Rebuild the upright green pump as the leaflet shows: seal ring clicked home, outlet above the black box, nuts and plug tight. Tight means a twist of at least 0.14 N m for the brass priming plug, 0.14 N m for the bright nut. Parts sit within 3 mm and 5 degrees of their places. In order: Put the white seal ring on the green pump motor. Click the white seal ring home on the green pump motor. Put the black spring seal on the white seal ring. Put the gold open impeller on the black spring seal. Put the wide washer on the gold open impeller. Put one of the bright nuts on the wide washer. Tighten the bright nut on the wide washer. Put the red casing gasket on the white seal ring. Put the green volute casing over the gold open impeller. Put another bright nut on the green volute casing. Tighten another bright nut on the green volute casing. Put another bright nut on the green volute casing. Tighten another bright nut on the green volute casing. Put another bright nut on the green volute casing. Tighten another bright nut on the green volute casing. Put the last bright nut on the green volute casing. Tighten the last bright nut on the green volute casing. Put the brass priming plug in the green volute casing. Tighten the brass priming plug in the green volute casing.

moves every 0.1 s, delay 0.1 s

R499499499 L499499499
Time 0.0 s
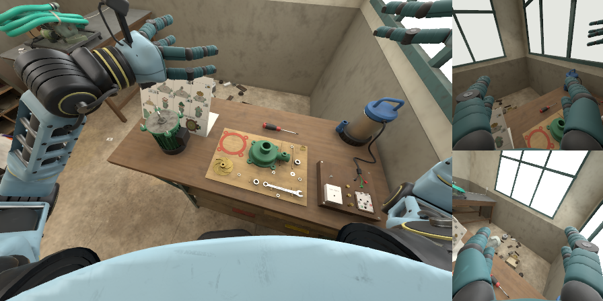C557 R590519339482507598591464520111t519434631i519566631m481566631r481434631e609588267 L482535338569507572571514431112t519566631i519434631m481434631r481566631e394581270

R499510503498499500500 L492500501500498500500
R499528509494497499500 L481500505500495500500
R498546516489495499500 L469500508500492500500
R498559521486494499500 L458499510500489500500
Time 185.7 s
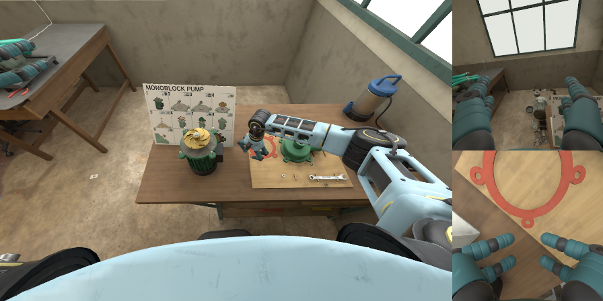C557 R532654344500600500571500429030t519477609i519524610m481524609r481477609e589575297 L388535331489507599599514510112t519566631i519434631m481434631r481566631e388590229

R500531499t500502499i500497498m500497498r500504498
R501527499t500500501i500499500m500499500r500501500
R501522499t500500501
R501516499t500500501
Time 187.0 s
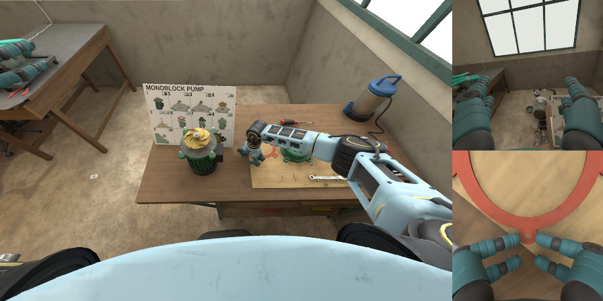C557 R532667344500600500571500429016t519484609i519517609m481517609r481484609e584581296 L388535331489507599599514510112t519566631i519434631m481434631r481566631e388590229

Rt500501500i500499500m500495500
Rt500500499i500500499m500495500r500505500
Rm500495500r500505500
Rm500495500
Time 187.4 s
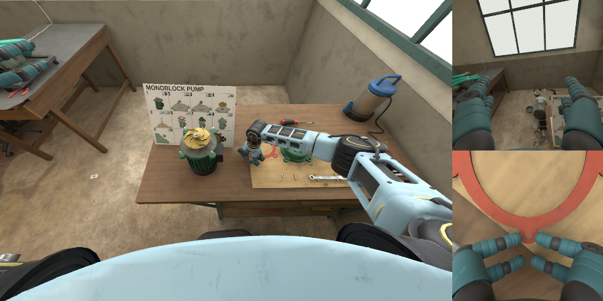C557 R532667344500600500571500429016t519485609i519517609m481510609r481490609e584581296 L388535331489507599599514510112t519566631i519434631m481434631r481566631e388590229

Rm500495500r500505500
Rt500501499i500498499m500499499r500501499
Rt500505497i500493496m500495495r500505495
Rt500508494i500488492m500491491r500509491
Rt500509494i500486491m500489491r500511491
hold
Rm500491493r500509493
hold
R501500499
R501499499
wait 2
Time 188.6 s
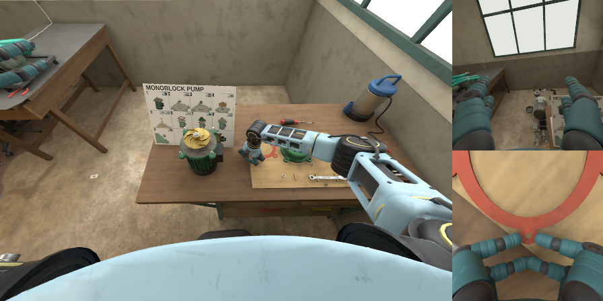C557 R532667344500600500571500429015t519485609i519517608m481505607r481495606e584581296 L388535331489507599599514510112t519566631i519434631m481434631r481566631e388590229

R501498499
hold
R501495499
R501492499
R501490499
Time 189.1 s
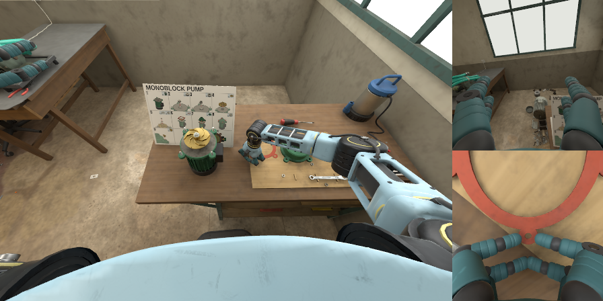C557 R532666344500600500571500429015t519485608i519517609m481505607r481495606e584581296 L388535331489507599599514510112t519566631i519434631m481434631r481566631e388590229

R500488499
R500488499
R501487499
R501488499
